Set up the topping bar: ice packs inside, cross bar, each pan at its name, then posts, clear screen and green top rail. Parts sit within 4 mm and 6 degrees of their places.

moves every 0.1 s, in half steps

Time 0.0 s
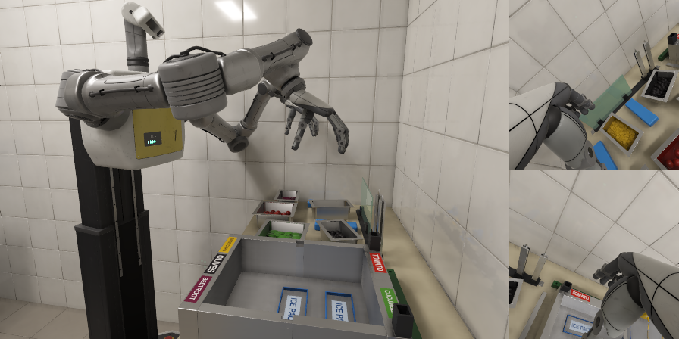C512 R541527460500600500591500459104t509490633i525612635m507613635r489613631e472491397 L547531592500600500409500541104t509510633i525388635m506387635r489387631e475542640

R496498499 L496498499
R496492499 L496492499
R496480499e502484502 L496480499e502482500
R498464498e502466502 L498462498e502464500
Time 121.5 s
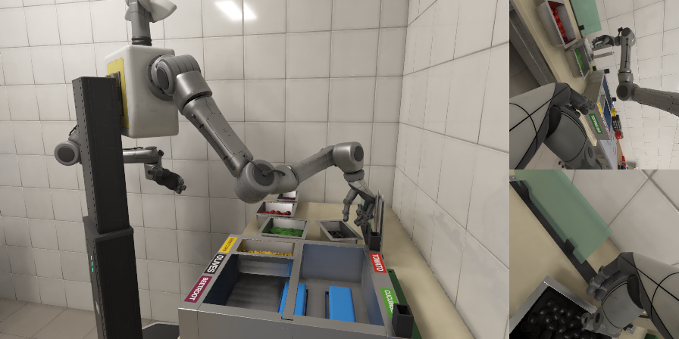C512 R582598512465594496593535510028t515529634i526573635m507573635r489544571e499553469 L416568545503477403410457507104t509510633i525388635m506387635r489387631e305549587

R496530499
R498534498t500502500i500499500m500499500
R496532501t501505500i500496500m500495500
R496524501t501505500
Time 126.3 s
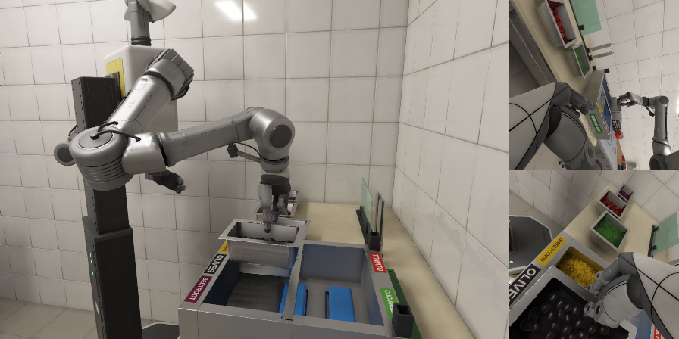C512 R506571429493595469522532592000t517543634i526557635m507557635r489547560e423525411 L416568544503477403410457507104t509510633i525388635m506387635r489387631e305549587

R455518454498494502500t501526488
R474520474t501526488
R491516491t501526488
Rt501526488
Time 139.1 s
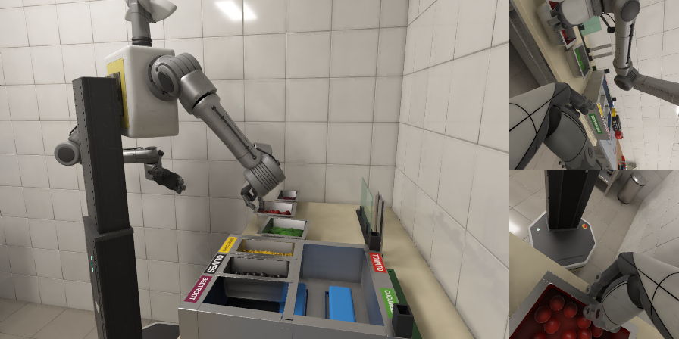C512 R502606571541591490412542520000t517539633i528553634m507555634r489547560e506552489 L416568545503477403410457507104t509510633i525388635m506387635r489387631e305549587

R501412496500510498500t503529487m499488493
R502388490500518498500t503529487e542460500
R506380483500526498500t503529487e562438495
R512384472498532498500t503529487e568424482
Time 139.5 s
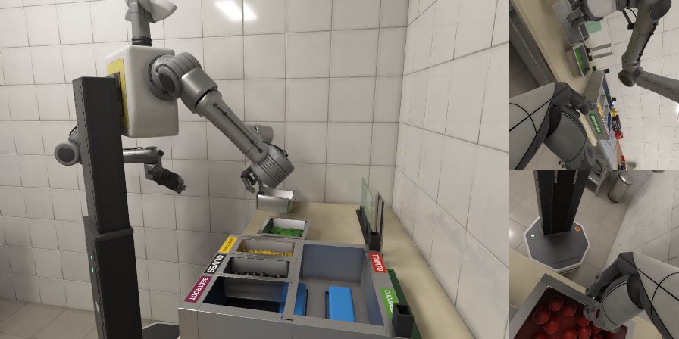C512 R503586569540591486414542531000t517539633i528553634m509556634r489547560e514545487 L416568545503476403410457507104t509510633i525388635m506387635r489387631e305549587

R518394457498534498500t503529487e565414464
R525416436498536498500t504529487e545426437
R530446415498536498500t504529487e517446411
R536472400498536498500t504529487
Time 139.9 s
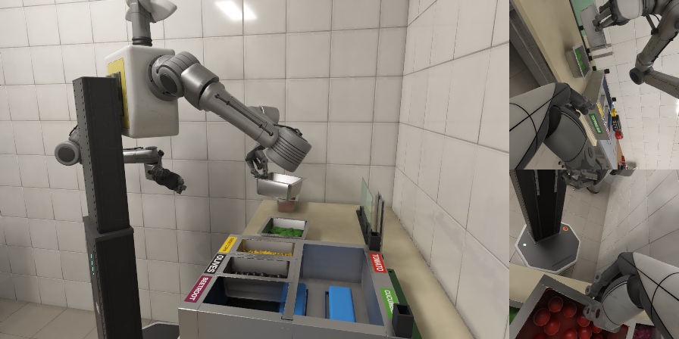C512 R508570557534591477424542550000t517539633i528553634m509556634r489547560e523531475 L416568545503476403410457507104t509510633i525388635m506387635r489387631e305549587

R539488393498536498500t504529487
R538498391498536498500t504529487
R539500393498536498500t504529487m497486492e456464383
R539498393497536496500t504529487e447464391
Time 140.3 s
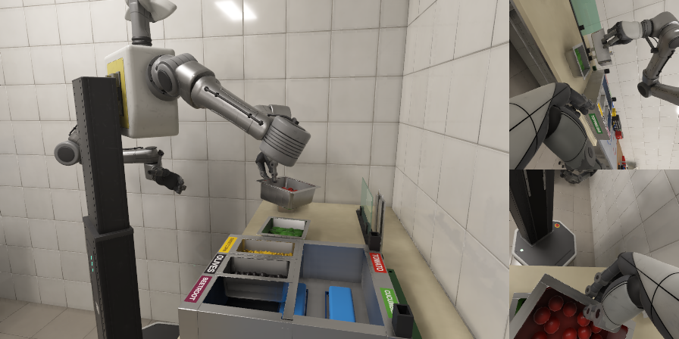C512 R516569534527591469439541568000t517539633i528553634m507556634r489547560e516522449 L416568544503477403410457507104t509510633i525388635m506387635r489387631e305549587

R537498393497536496500t505530487
R537498391495536497500t505530487
R537498391496536499500t504530486i494486493
R539498393496534499500t504530486
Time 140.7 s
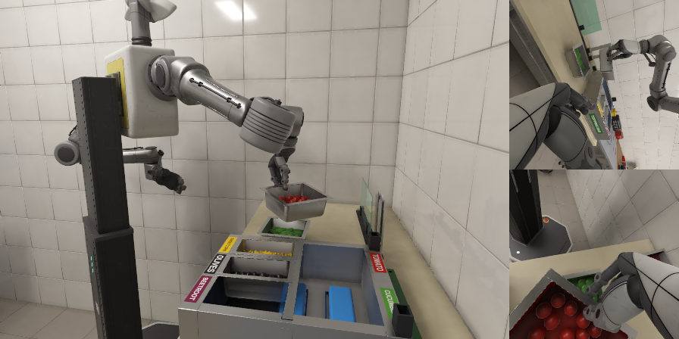C512 R524569511518591463459541581000t516538634i528553634m502554633r489547560e505509428 L416568544503477403410457507104t509510633i525388635m506387635r489387631e305549587

R539498393498534498500t504530486e443428430
R537498393498536498500t504531486
R537498391496536499500t504531486i492487493
R538498391495536497500t504531486i492486493
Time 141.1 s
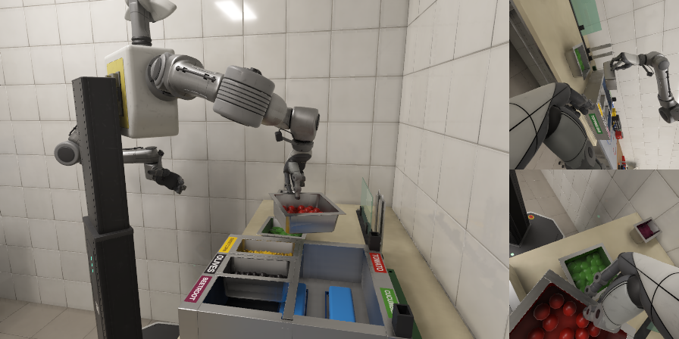C512 R532570489507592460481540590000t516538634i529552634m502554633r489547560e493495414 L416568544503477403410457507104t509510633i525388635m506387635r489387631e305549587

R538496391495534497500t504531486e446472465
R538498391496536499500t504531486i492486493m503487492e447486469
R539498393496536501500t504531486
R539498393496532499500t504531486m502489493
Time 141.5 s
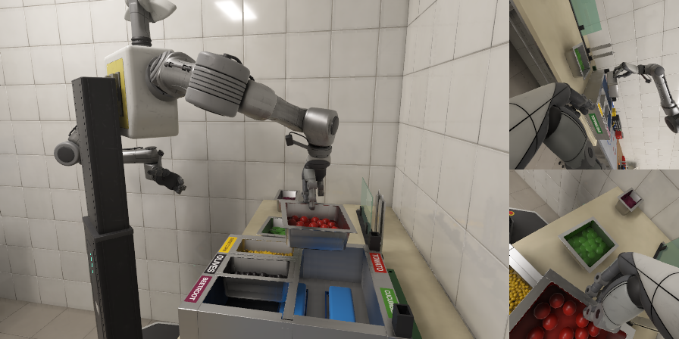C512 R540571466497592460504540592000t516538634i527552634m507554633r489547560e481491407 L416568544503477403410457507104t509510633i525388635m506387635r489387631e305549587

R539500393494526499500t504531486m499491496
R534506400494520501500t504531486m498492496
R530512413496512501500t504531486
R521518436t504531486m499491496
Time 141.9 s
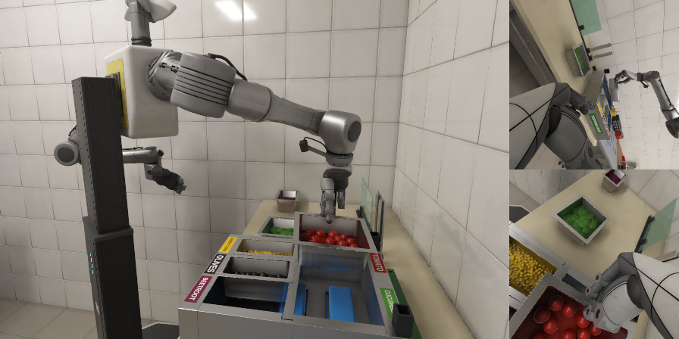C512 R547573445491592461518540590000t516538634i527552634m506554633r489547560e476491405 L416568544503477403410457507104t509510633i525388635m506387635r489387631e305549587

R511520468t504531486
R502514490t504531486m500490495
Rt504531486
Rt504531486m499491495
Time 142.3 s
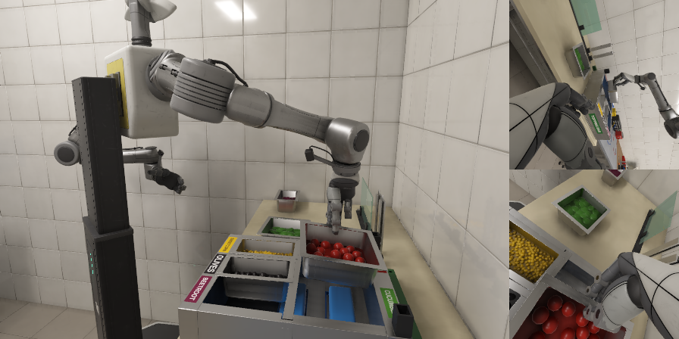C512 R549576440491591461518540590000t516538634i527552634m508555634r489547560e476493405 L416568544503477403410457507104t509510633i525388635m506387635r489387631e305549587

R499494504496500499500t504531486m497491496
Rt504531486
R498496502494500501500t504531485m499491495
Rt504531486m500489494
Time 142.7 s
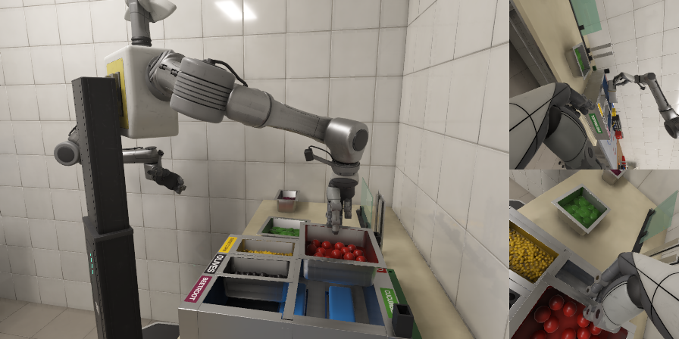C512 R549576440491591459518542589000t516538634i527552634m506555634r489547560e476493405 L416568544503477403410457507104t509510633i525388635m506387635r489387631e305549587

Rt504531485
R499504504496502499500t504531486m498490495
R499522506493502497500t504531486m497491496
R499540508489504496500t504531485
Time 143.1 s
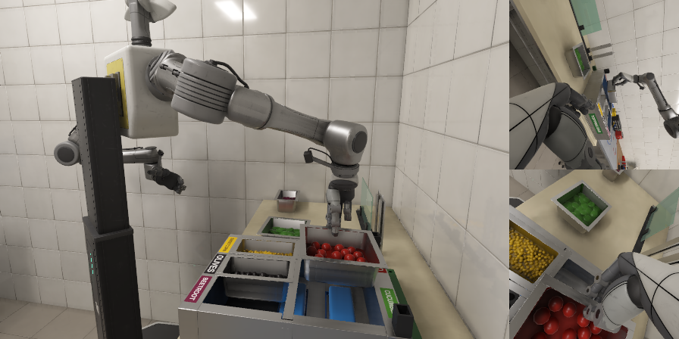C512 R549579440491590458519543588000t517538634i527552634m508555634r489547560e476494406 L416568544503477403410457507104t509510633i525388635m506387635r489387631e305549587

R499550508485506492500t505532485m498490495
R499552508485506492500t504531486m498491495
R499554504489504494500t504530486
R498548502493502495500t505531486m499489494
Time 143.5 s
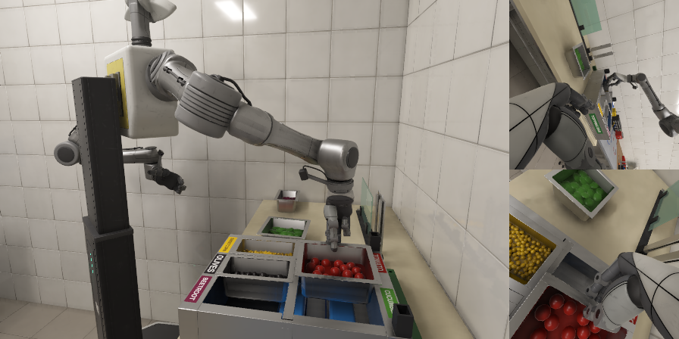C512 R550590441493587451525549583000t517538634i527553634m507556634r489547560e478501408 L416568544503477403410457507104t509510633i525388635m506387635r489387631e305549587

R496536503t505531486
R496520503t505531485
Rt505531485
Rt505531486m498490495
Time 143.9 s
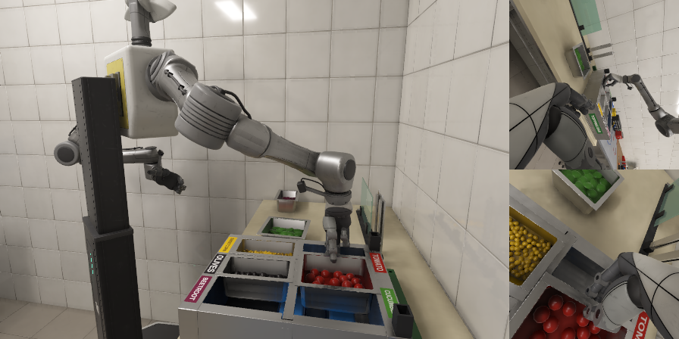C512 R549596441494586450526550583000t517538634i527552634m508556634r489547560e477505409 L416568544503477403410457507104t509510633i525388635m506387635r489387631e305549587

Rt505531486
R498496502t505531486
R498498502502500500500t502517494i496492496m498495497
R498498502504500499500t500501500i500500501m499500500
R498496502508500499500t500499500i500501500m500501500
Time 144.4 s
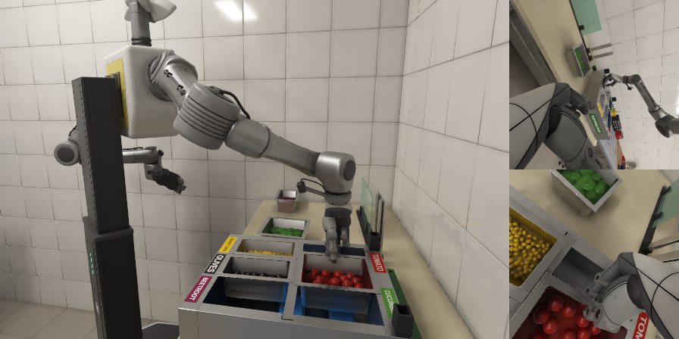C512 R549596441495588452526547584001t516537634i527553635m507555634r489547560e477505409 L416568544503477403410457507104t509510633i525388635m506387635r489387631e305549587

R498496502514498500500m501502500
R498496502520498497500t500500499i500501499m501502500
R500496502522498497500t500500499
R498496500520498497500t499497499i501506500m501505500
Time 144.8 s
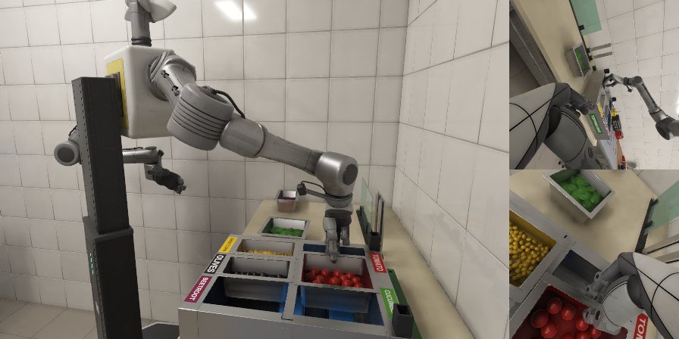C512 R550596442497593463526536589004t516535634i527554634m508558634r489547560e473505407 L416568544503477403410457507104t509510633i525388635m506387635r489387631e305549587

R498494502520498497500t499492500i502513501m500511501r500498505
R498494502522498497500t498489500i500515501m499514501
R500494500524498496500t499492501i500513501m498511501r500499506
R498494500522498497500t500498500i498508500r500499506
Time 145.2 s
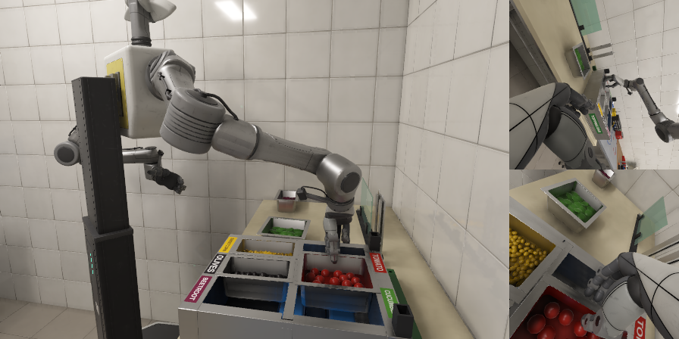C512 R550595443499598478525521594029t514525634i528570635m508571635r489545565e470507407 L416568544503477403410457507104t509510633i525388635m506387635r489387631e305549587

R498494500522498497500t500502500i498504500r500499505
R498494500522498497500r500499504
R498494500522498497500
R498494500522498497500
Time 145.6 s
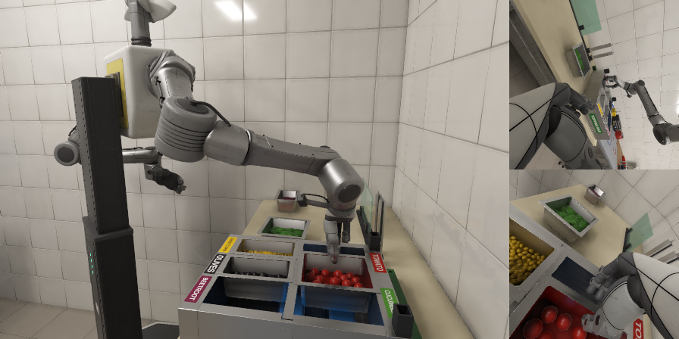C512 R550595443502600494524506597030t515527634i526573635m507573635r489544571e466512407 L416568544503477403410457507104t509510633i525388635m506387635r489387631e305549587

R500496500522498497500
R500496500524498498500
R500494500524498498500
R498494498522498497500
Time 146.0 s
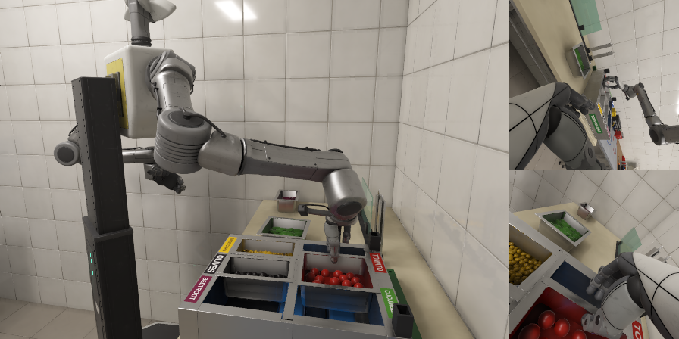C512 R550594443504599511523489597030t515527634i526573635m507573635r489544571e464517409 L416568544503477403410457507104t509510633i525388635m506387635r489387631e305549587

R498494498522498497500
R498494498522498497500
R498494498522498497500
R497494496520498497500
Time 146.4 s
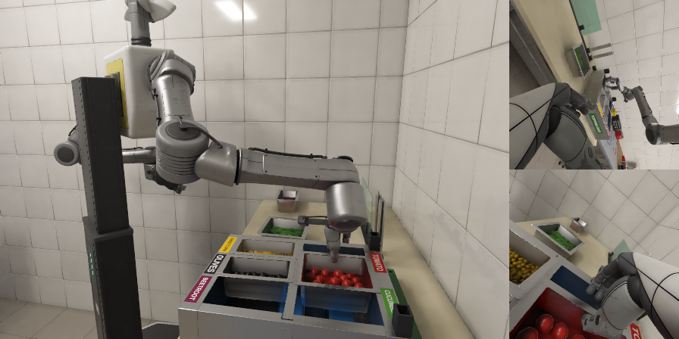C512 R550593443506597524521475595030t515527634i526573635m507573635r489544571e464523411 L416568544503477403410457507104t509510633i525388635m506387635r489387631e305549587

R497496496520498497500t500501501
R501498508516498498500t500502501
R504498530t500501500
R509498547
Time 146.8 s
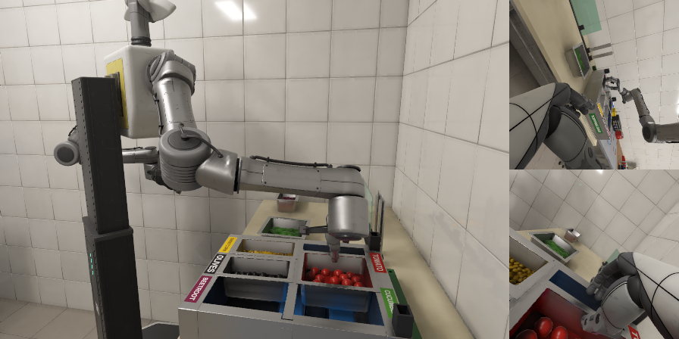C512 R550592444508593536519463591032t514526635i526573635m507573635r489544571e464527414 L416568544503477403410457507104t509510633i525388635m506387635r489387631e305549587

R510498557t501503499
R510498553e509502505
R506498542t501504500
R504498526
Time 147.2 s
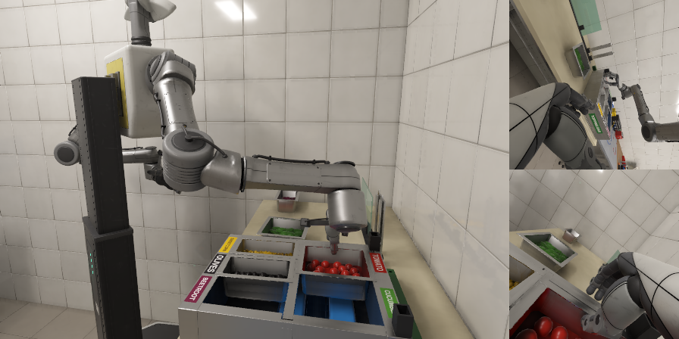C512 R552592455507593536519463591031t515526634i526573635m507573635r489544571e466527415 L416568544503477403410457507104t509510633i525388635m506387635r489387631e305549587

Rt501504500
R498496502
R498492498t501504499
R498482498
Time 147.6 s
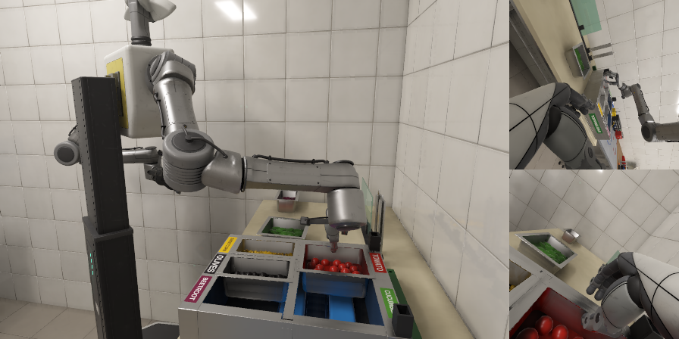C512 R552592456507593536519463591028t515529634i526573635m507573635r489544571e465527415 L416568544503477403410457507104t509510633i525388635m506387635r489387631e305549587

R500470498
R500470500
Rt500498500
hold
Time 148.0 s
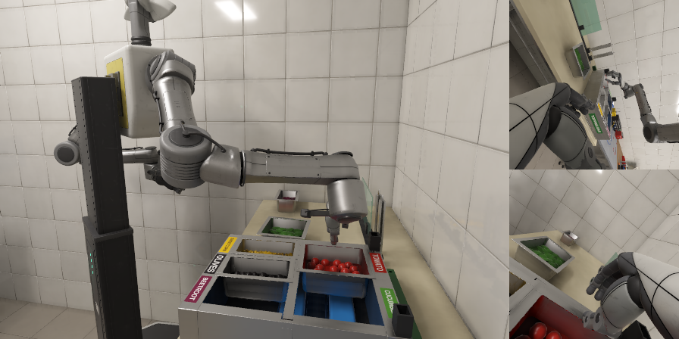C512 R552587456508593536519463591027t515531634i526573635m507573635r489544571e465525413 L416568544503477403410457507104t509510633i525388635m506387635r489387631e305549587

Rt500497500
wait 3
R498498502
hold
R498498502
hold
hold
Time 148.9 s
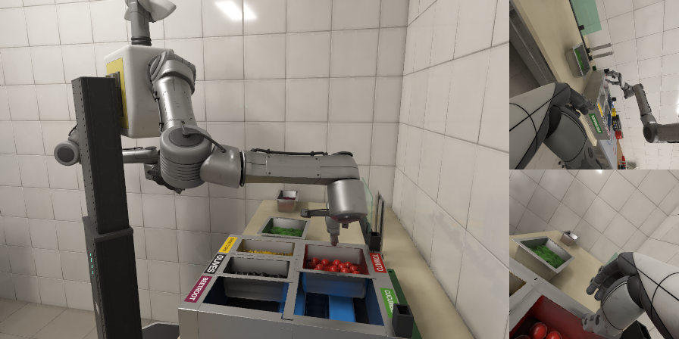C512 R552587456508593536519463591030t515527634i526573635m507573635r489544571e465525413 L416568544503477403410457507104t509510633i525388635m506387635r489387631e305549587

R487486518500498500500
R475476536498494500500i500499500m500499500
R465476552492484501500t500501500i499499500
R462484560486474502500t500508499i499496499m500496499r500500498e514466486
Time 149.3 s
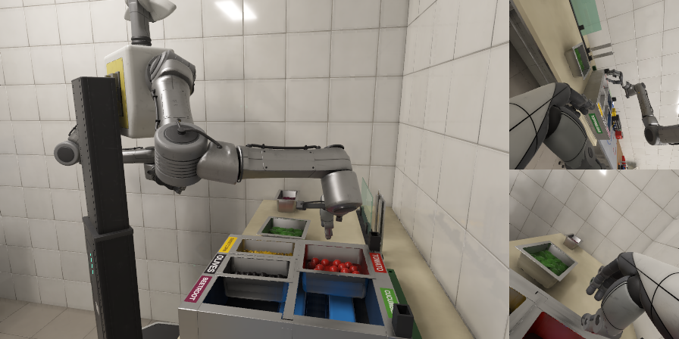C512 R548584462505594534514465593029t515528634i526573635m507573635r489544571e463523411 L416568544503477403410457507104t509510633i525388635m506387635r489387631e305549587

R463492562482466503500t500501501i499500500m499500500r500499500e529466490
R466494558480464501500t500504499i500498499m500498499r500500499
R467496553480464501500t499497501i501502501m500502501r500500501
R467496553482464499500
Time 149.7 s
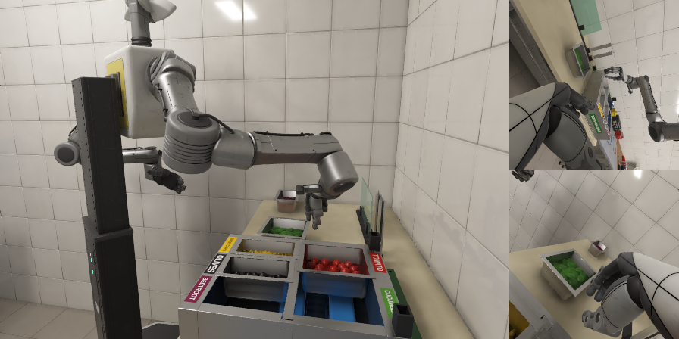C512 R541583473498598521491479597023t515531633i525571635m507571635r489544570e469517410 L416568544503477403410457507104t509510633i525388635m506387635r489387631e305549587

R465498554481464497500
R465498554481464495500
R465500552481466495500
R465500554483466494500
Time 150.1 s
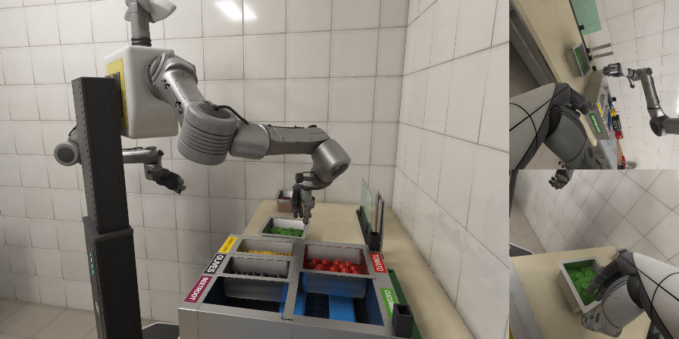C512 R534583483497600507466493594028t515529634i526573636m507573636r489544571e477513412 L416568544503477403410457507104t509510633i525388635m506387635r489387631e305549587

R463500554483464492500
R463500552482464490500
R463500552484464490500
R463500552486466490500
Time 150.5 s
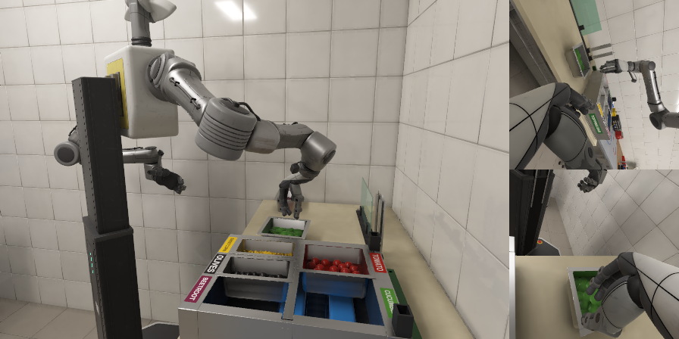C512 R527584493504600494444507582028t515529634i526573636m507573636r489544571e486512415 L416568544503477403410457507104t509510633i525388635m506387635r489387631e305549587

R461502552486466488500
R461502550486466488500
R461504550488464486500
R461504550488464486500
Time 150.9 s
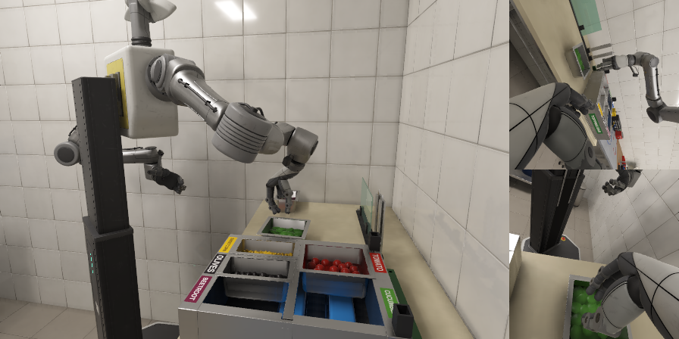C512 R520585503515598486426520564028t515529634i526573636m507573636r489544571e494515421 L416568544503477403410457507104t509510633i525388635m506387635r489387631e305549587

R461506550489464483500
R463508550489466483500
R461514548491466483500
R461518548491466483500
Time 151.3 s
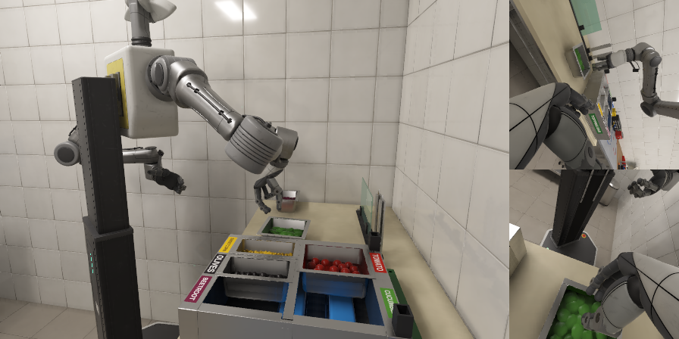C512 R513587513530594485416534542028t515529634i526573636m507573636r489544571e499523431 L416568544503477403410457507104t509510633i525388635m506387635r489387631e305549587

R461532548494468485500
R463544548496474488500
R473546534499486492500e485554537
R484538516
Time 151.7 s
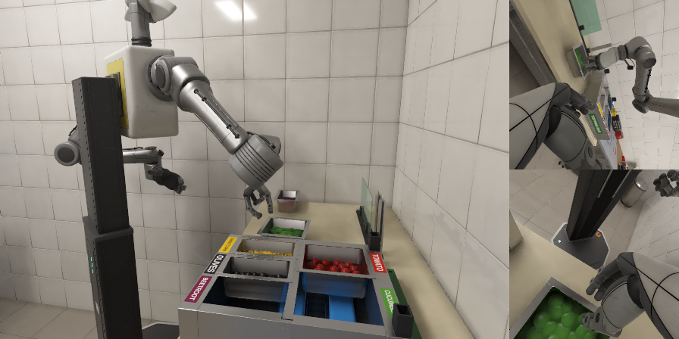C512 R507595522541590488413543525028t515529634i526573636m507573636r489544571e500535440 L416568545503477403410457507104t509510633i525388635m506387635r489387631e305549587

R492522503500500500500
R498508500
R498500500
hold
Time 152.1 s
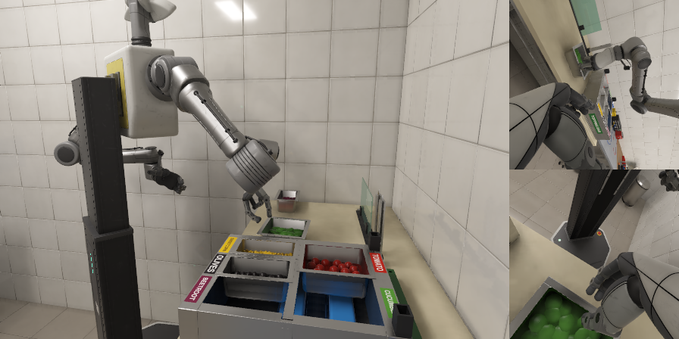C512 R506598523541590488413543525028t515529634i526573636m507573636r489544571e498537441 L416568545503477403410457507104t509510633i525388635m506387635r489387631e305549587

R498500500
R498510500
R498520500
R498530500
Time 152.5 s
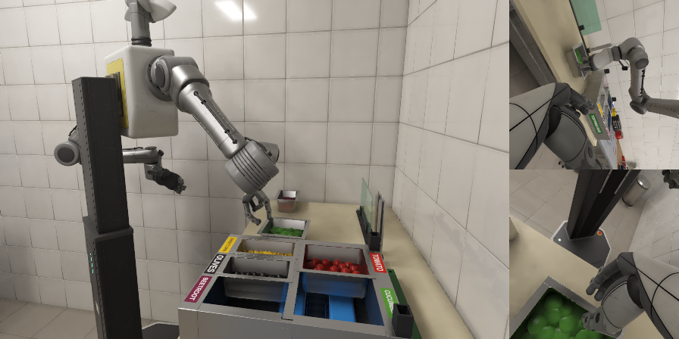C512 R506601523541590488413543525028t515529634i526573636m507573636r489544571e498538441 L416568545503477403410457507104t509510633i525388635m506387635r489387631e305549587

R500534500t501503500i500497500m500498500
R500532500t501506500i500494500m500494500
R498524500t501506500i500494500
R498516500t501505500i500494500m500494500
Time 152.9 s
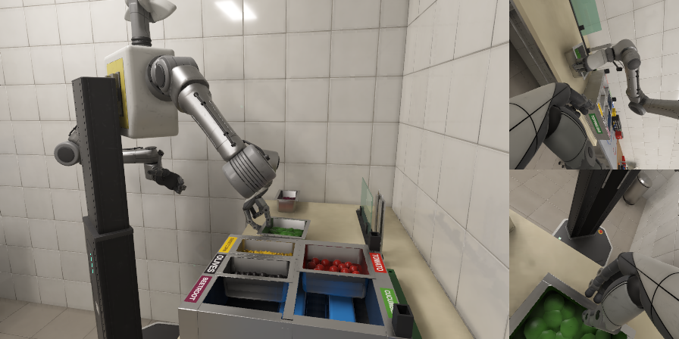C512 R506607523541590488413543525018t516533635i526567636m507567636r489544571e496540442 L416568545503477403410457507104t509510633i525388635m506387635r489387631e305549587

Rt500500499i500494500m500494500
R500502500t500499500i499494500m500494500
R502500500i499493500m500494500
Ri500493500m500494500
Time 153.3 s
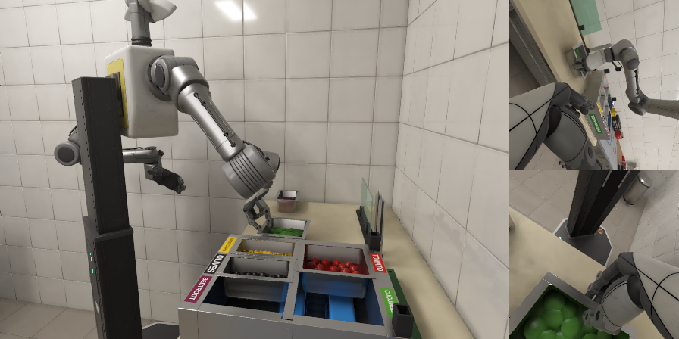C512 R507608523541590488413543525011t515532635i525559636m507560636r489544571e496540442 L416568545503477403410457507104t509510633i525388635m506387635r489387631e305549587

R502498498i500494500m500494500
R502498498t501511498i499495498m500496498r500500499
Rt501504499i500498499m500498499r500500501
Rt501505500
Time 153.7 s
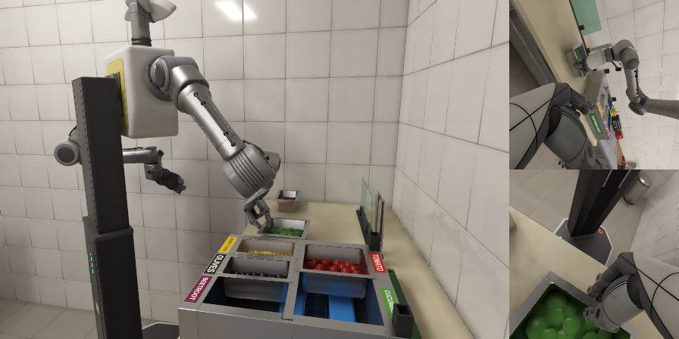C512 R507608522541590488413543525003t516536634i526555636m507556635r489544572e496540442 L416568545503477403410457507104t509510633i525388635m506387635r489387631e305549587

Rt501508498i499494498m499495498r500500499
Rt502521493i497488496m499490495r500500497
Rt503531486i495483492m498485491
R500498500t503530487m499486492r500500497
Rt503531486i495483492m498485492r500500497
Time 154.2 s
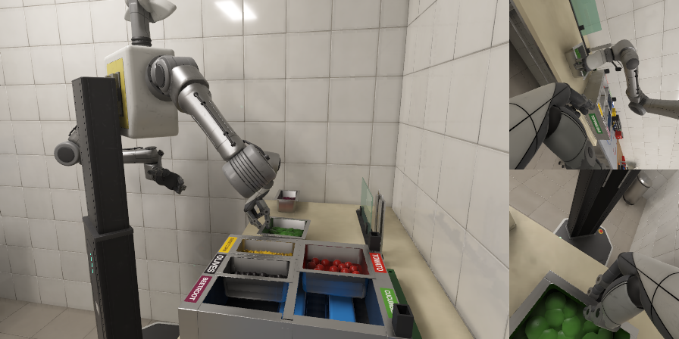C512 R507608522541591488413543525000t517538634i524553635m507554634r489544568e496540442 L416568545503477403410457507104t509510633i525388635m506387635r489387631e305549587

Rt503531486i497484493r500500497
Rt503531486r500500497
R498486500t503531486r500501497
R498466498t503532486m499487492r500501497
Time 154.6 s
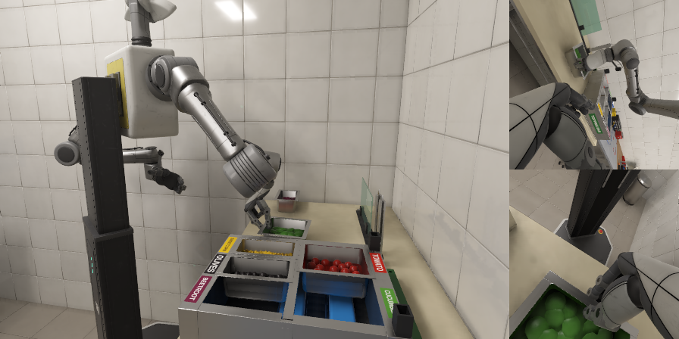C512 R508608522541591488413542525000t516538634i525553635m506553635r489544564e496539442 L416568545503477403410457507104t509510633i525388635m506387635r489387631e305549587

R503438493500504498500t503532486r500501497e510478488
R510410484500512498500t503532485m499485491e515462478
R520398469500522498500t503532485i495485493r500501498e517444465
R527394453498532498500t503532486e513430452
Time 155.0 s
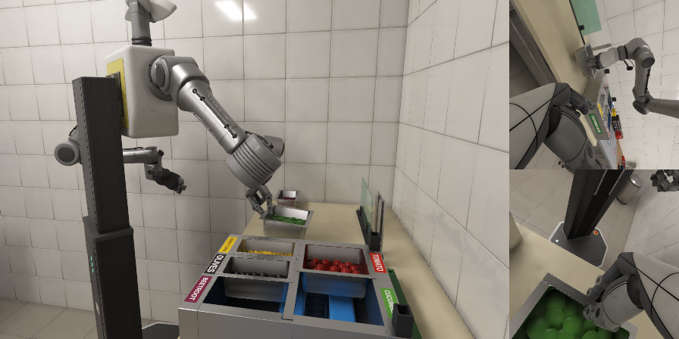C512 R510592519539591485415542532000t516537634i526552635m506554635r489545561e499531437 L416568545503477403410457507104t509510633i525388635m506387635r489387631e305549587

R535402438498538498500t503533486r499502499e503418441
R542416427497540496500t503533485i493488494e492406432
R546430416497540496500t503533485e482398430
R547438410498540498500t503533485e470398432
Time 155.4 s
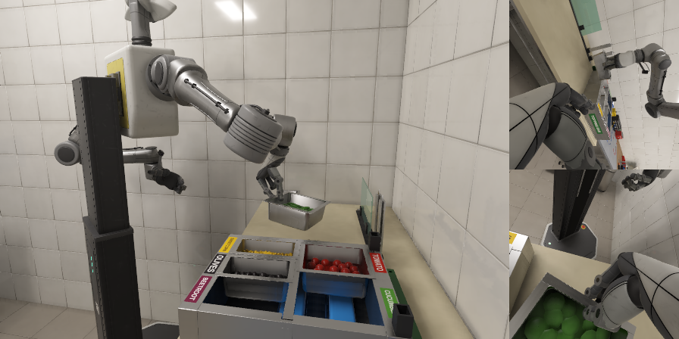C512 R518575504533591475427541554000t516537634i529551635m506554635r488547560e498513423 L416568544503477403410457507104t509510633i525388635m506387635r489387631e305549587

R547448408498540498500t503533485i492487494
R548454404497540496500t503533485
R546458400495540497500t504533485e449434455
R543460397495540497500t504533485i492486493
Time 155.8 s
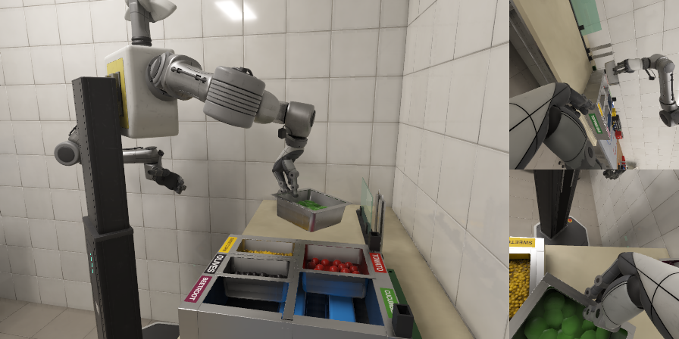C512 R528566484524591467445541573000t516537634i529551635m506554635r488547560e488495412 L416568544503477403410457507104t509510633i525388635m506387635r489387631e305549587

R539462397495540497500t504533485
R537464395496540499500t504533485
R535464394496540499500t504533485
R531466392496540499500t504533485
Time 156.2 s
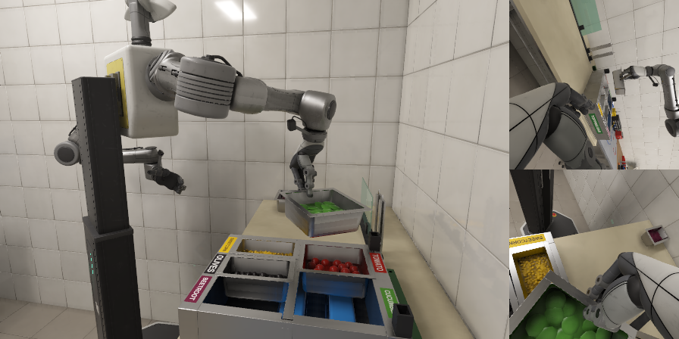C512 R536559462513592462468540586000t516537634i525553635m505553635r488547560e475492405 L416568544503477403410457507104t509510633i525388635m506387635r489387631e305549587

R528470389495540497500t503533485
R524476387496540499500t503533485i495484492
R522486388494540499500t503533485
R520498386494540499500t503533486
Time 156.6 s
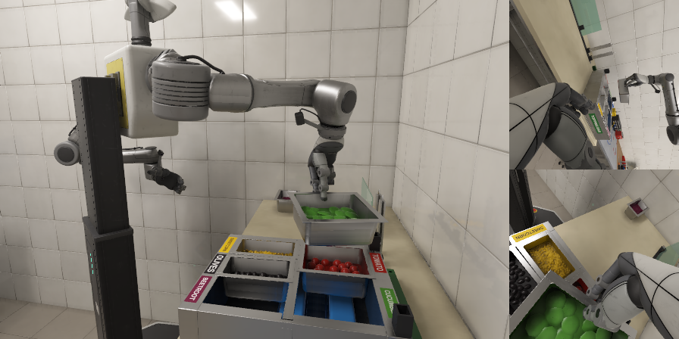C512 R541555438502592460493540591000t516537634i525553635m505553635r488547560e466493402 L416568544503477403410457507104t509510633i525388635m506387635r489387631e305549587

R516520392494538499500t503533486i495484493
R512548405496534501500t503533485
R510570428496526501500t503532485
R503582455496516499500t503533485m500486492
